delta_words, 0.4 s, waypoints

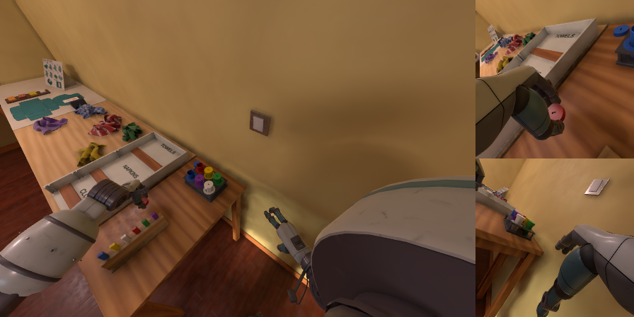R 152 669 261, -21 82 54, -30 -58 76, 119, tips 21 -14 152, 30 130 154, 6 130 154. L -454 673 400, 0 100 -1, 45 -1 -89, 36, tips 21 -28 153, 34 -83 155, 9 -86 154. Camera 742, 0 70 71, 100 0 0

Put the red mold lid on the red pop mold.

R right 0 tipaway 0t500500500i500500500m500500500 L right 100 up 38 away 106 cw 22 close 15t503471492i498516495m499513496
